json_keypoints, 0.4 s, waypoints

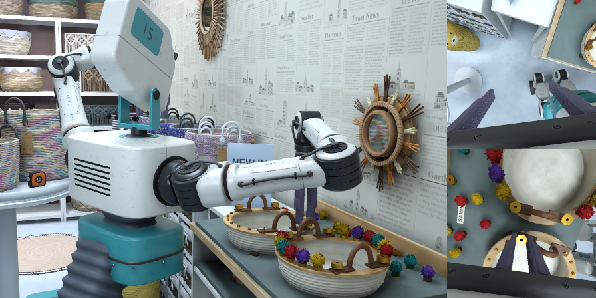R 399 -288 909, 0 0 -100, -95 31 0, 23. L 327 296 1156, 0 0 -100, 0 -100 0, 128. Base. Camera -646 -1027 1274, 70 70 -14, 71 -70 2
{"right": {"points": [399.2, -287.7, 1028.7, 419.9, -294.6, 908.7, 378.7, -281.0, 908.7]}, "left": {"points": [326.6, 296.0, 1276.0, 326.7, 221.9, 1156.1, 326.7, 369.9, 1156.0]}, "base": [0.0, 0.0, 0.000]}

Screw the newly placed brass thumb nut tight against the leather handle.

{"right": {"points": [399.4, -287.7, 1028.7, 402.8, -297.2, 908.7, 395.8, -278.5, 908.7]}, "left": {"points": [326.8, 295.9, 1276.0, 326.8, 221.8, 1156.0, 326.8, 369.8, 1155.9]}}
